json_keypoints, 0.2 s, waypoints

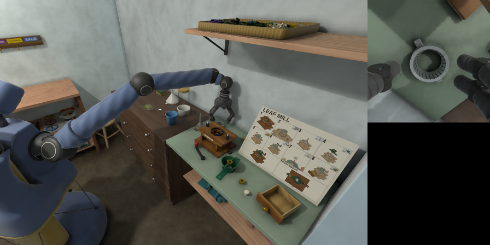R 504 -1089 46, 0 2 -100, 2 100 2, 72, tips 0 -48 176, 15 46 178, -15 46 178. Base. Camera -509 -1015 699, 82 14 -56, 16 -99 -2
{"arm": {"points": [504.4, -1092.2, 166.4, 503.2, -1135.2, 45.3, 504.6, -1043.4, 47.5], "thumb": [0.0, -48.1, 176.4], "index": [15.2, 46.2, 177.8], "middle": [-15.2, 46.2, 177.8]}, "base": [0.0, 0.0, 0.000]}

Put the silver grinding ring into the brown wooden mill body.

{"arm": {"points": [505.8, -1092.3, 166.6, 504.6, -1135.3, 45.5, 506.0, -1043.5, 47.8], "thumb": [0.0, -48.1, 176.3], "index": [15.2, 46.0, 177.6], "middle": [-15.2, 46.0, 177.6]}, "base": [-0.1, 0.1, 0.000]}
